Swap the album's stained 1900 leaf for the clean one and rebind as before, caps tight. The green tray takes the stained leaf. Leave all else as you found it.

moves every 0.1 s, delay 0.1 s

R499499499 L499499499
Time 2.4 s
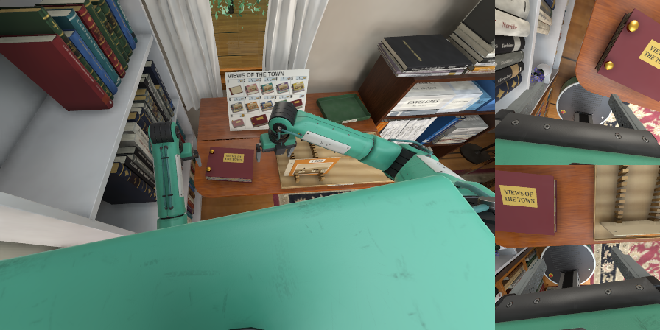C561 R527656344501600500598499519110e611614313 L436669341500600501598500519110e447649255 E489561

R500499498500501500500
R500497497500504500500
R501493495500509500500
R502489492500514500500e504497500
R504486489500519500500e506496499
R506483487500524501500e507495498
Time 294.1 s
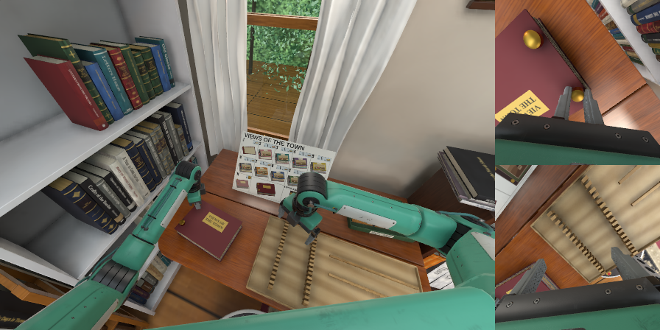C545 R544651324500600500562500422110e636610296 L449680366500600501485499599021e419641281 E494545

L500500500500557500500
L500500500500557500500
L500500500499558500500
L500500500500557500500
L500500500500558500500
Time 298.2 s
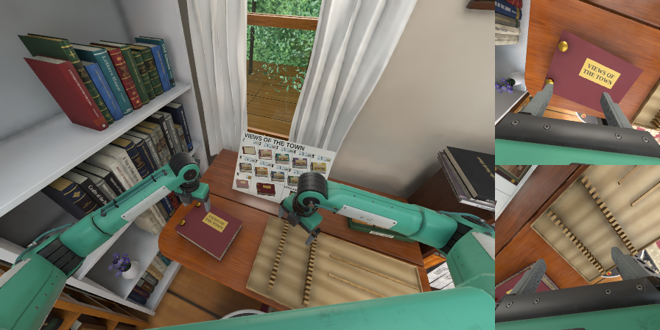C545 R544651324500600500562500422110e636610296 L455655348500600500596500473080e391619288 E494545

hold
hold
hold
hold
hold
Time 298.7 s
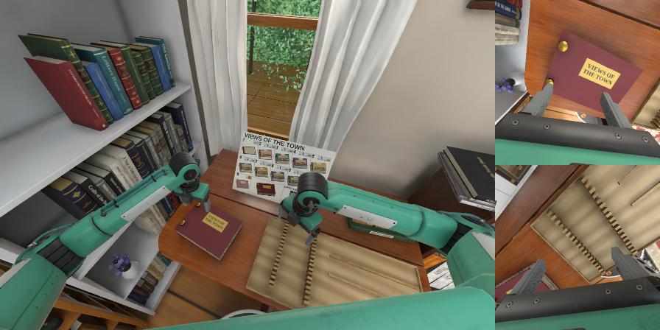C545 R544651324500600500562500422110e636610296 L455655348500600500596500473080e391619288 E494545

done
